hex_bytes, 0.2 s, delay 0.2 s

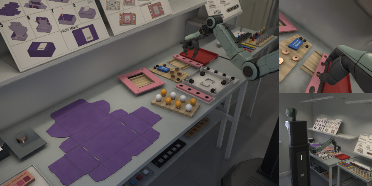R 297 749 1501, 0 100 0, -69 0 72, 20, tips 19 29 149, 20 83 150, 8 52 90, -13 48 80. Base. Camera 1623, -1 57 82, 100 2 0

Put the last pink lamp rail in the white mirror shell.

80A80D802800800800D2A800800800800800800800800800800800800800800800
